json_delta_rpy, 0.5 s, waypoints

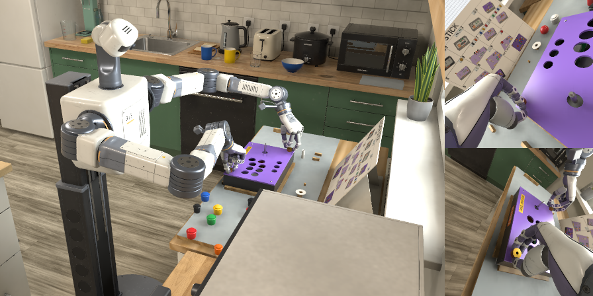R 407 190 91, 0 0 -100, 30 95 0, 11, tips 12 34 123, 25 60 125, 6 60 124, -10 41 57, -22 41 52. L 583 449 94, 0 1 -100, -79 61 1, 7, tips 14 -32 124, 20 -41 119, 5 -67 126, -10 -41 60, -22 -40 55. Camera 795 -1181 897, -26 85 -45, 95 30 2

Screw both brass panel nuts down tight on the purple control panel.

{"right": {"position": {"x": 4.0, "y": -0.6, "z": -0.6}, "rotation": {"roll": 0.1, "pitch": 0.1, "yaw": -47.3}, "grip": 0.00, "thumb": {"thumb_x": 9.0, "thumb_y": 25.2, "thumb_z": -11.2}, "index": {"index_x": -3.2, "index_y": -12.7, "index_z": -4.8}, "middle": {"middle_x": -0.7, "middle_y": -7.4, "middle_z": -3.5}, "ring": {"ring_x": 0.1, "ring_y": 2.8, "ring_z": -1.6}, "little": {"little_x": 0.0, "little_y": 0.8, "little_z": -1.7}}, "left": {"position": {"x": 5.0, "y": -6.7, "z": -0.7}, "rotation": {"roll": -0.4, "pitch": 0.1, "yaw": -47.7}, "grip": 0.11, "thumb": {"thumb_x": 0.9, "thumb_y": -2.2, "thumb_z": -0.4}, "index": {"index_x": 2.8, "index_y": -14.2, "index_z": 6.4}, "middle": {"middle_x": 0.6, "middle_y": 3.3, "middle_z": -0.9}, "ring": {"ring_x": -0.4, "ring_y": -0.5, "ring_z": -0.5}, "little": {"little_x": 0.4, "little_y": 0.1, "little_z": 0.1}}}
